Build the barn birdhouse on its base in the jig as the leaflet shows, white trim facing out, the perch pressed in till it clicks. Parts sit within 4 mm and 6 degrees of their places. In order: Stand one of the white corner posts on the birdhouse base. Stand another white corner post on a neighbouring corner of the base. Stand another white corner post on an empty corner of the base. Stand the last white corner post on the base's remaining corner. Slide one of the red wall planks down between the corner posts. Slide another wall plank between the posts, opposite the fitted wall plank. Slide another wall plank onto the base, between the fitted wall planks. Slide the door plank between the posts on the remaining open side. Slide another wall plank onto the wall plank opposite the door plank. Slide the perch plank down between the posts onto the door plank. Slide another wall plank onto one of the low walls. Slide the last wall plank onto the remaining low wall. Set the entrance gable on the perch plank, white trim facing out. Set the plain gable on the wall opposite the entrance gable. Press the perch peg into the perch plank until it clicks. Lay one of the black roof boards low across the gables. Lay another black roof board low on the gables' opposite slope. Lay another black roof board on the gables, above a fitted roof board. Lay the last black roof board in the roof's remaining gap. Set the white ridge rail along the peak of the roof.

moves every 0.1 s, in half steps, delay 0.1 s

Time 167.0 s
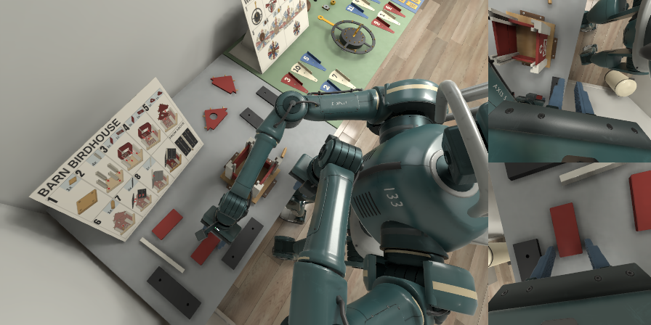C567 R495705264475591466421501561057e546634344 L554651292501600500580499439020e530586222

hold
R500500500500500500460
R500500500500500500460
R500500500500500500460
R500500500500500500460
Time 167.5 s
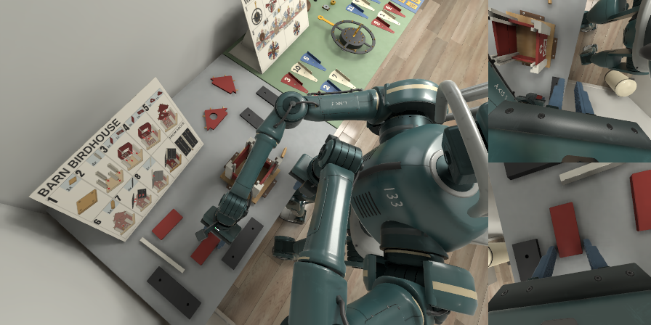C567 R495705264475591466421501561048e546634344 L554651292501600500580499439020e530586222

R500500500500500500490
R500500500500500500490
R500500500500500500490
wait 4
R500486500e500484504 L490500503506508499508
R500470502 L481498508512516498500
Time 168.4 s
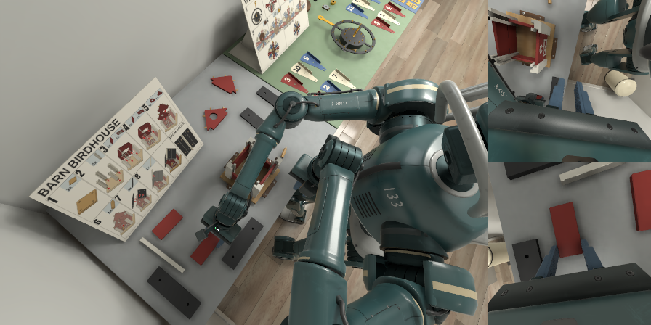C567 R495705264475591466421501561043e546634344 L553651292501600500579500439020e530586222

R497452512498502500500 L473498509516522498500
R493440527494504497500 L466496512520526499500
R485436553487508494500 L464496514522528499500
R482440576481512492500 L464496514522528499500
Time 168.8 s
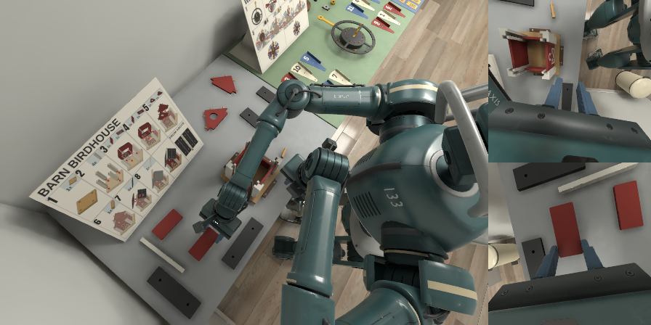C567 R494694268475590464422504563043e545628349 L547650294504599514567508426028e528592215

R487442587479516489500 L464496514524528501500e500532464
R495440588477518487500 L466496514524528503500
R510440584476520485500 L464494512524528503500
R522442579474522485500 L464494512524528503500
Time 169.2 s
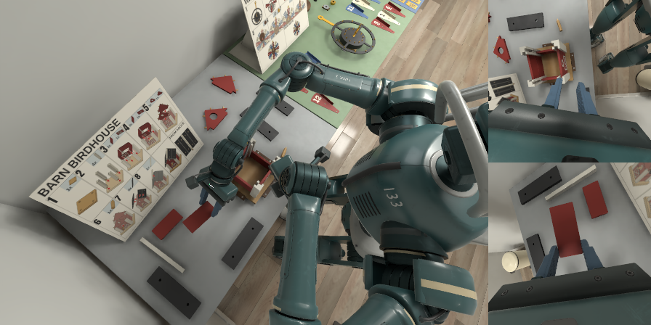C567 R492680287477585452432521570043e549625370 L539649297507595530550523416028e528600207

R531446574474524485500 L464496512524526505500
R540450569476524483500 L466496512523524507500
R546454566474522483500 L472494511521522507500
R548460566474520481500 L477496507515516506500
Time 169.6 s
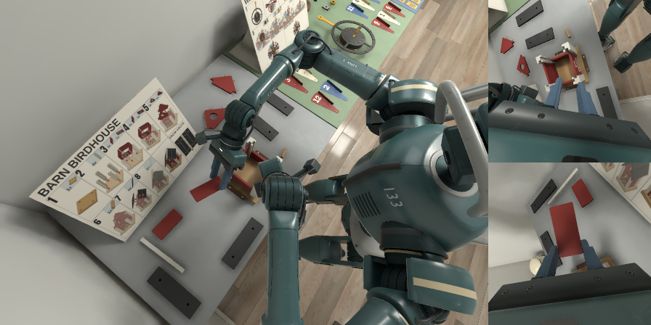C567 R500668303477577441449542575043e559624390 L531648299511589545532540414028e528608201

R550466565474520479500e566502569 L485498506510510503500
R555470559475518477500 L492498503506506503500
R562476552475516477500
R567484545475516475500
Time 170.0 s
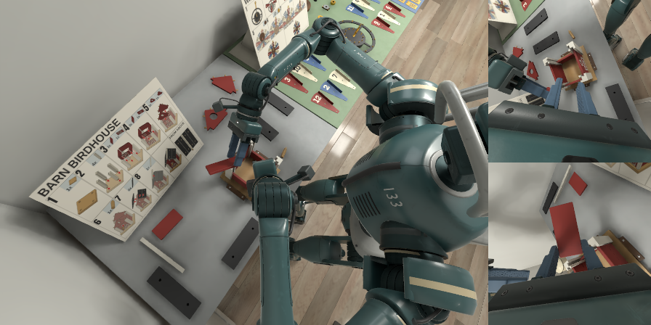C567 R511661317478568430469563571043e575624406 L528648300512586550524546415028e528611199

R571492529477516473500
R575498511477516473500
R576502485477516473500
R571500463479516473500
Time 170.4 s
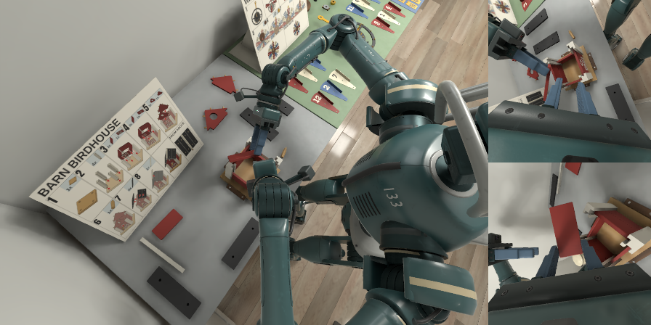C567 R527659322481559421492579561043e591627416 L528648300512586550524546415028e528611199

R555498448483514476500
R537496446488510482500
R523496461493506489500
R513498477495504495500
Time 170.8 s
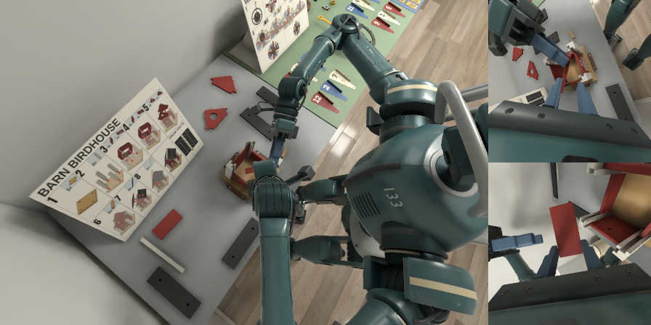C567 R538658311482552417510585551043e594628417 L528648300512586550524546415028e528611199

R505500489
hold
hold
hold
hold
